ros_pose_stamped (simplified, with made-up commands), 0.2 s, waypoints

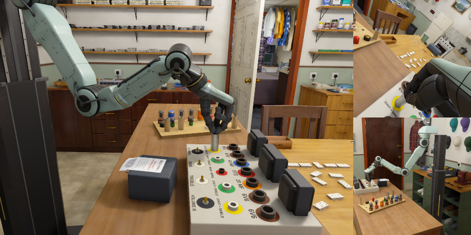R 692 117 134, 4 4 -100, 76 65 6, 0, tips 19 48 148, 31 58 149, 8 59 149, -14 51 68. Base. Camera 863 -609 388, -38 88 -29, 92 40 1
pose: {position: {x: 0.6925, y: 0.1168, z: 0.1340}, orientation: {x: 0.416, y: 0.909, z: 0.026, w: 0.011}}
gripper: {position: 0.0000}
thumb: {thumb_x: 0.0189, thumb_y: 0.0481, thumb_z: 0.1483}
index: {index_x: 0.0310, index_y: 0.0581, index_z: 0.1495}
middle: {middle_x: 0.0081, middle_y: 0.0594, middle_z: 0.1489}
ring: {ring_x: -0.0136, ring_y: 0.0507, ring_z: 0.0679}
base: {forward: 0.0000, left: 0.0000, turn_left: 0.000}

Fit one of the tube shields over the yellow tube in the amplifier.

pose: {position: {x: 0.6928, y: 0.1176, z: 0.1421}, orientation: {x: 0.415, y: 0.909, z: 0.025, w: 0.011}}
gripper: {position: 0.0068}
thumb: {thumb_x: 0.0194, thumb_y: 0.0407, thumb_z: 0.1487}
index: {index_x: 0.0309, index_y: 0.0713, index_z: 0.1505}
middle: {middle_x: 0.0081, middle_y: 0.0722, middle_z: 0.1500}
ring: {ring_x: -0.0136, ring_y: 0.0496, ring_z: 0.0741}
base: {forward: 0.0000, left: 0.0000, turn_left: 0.001}
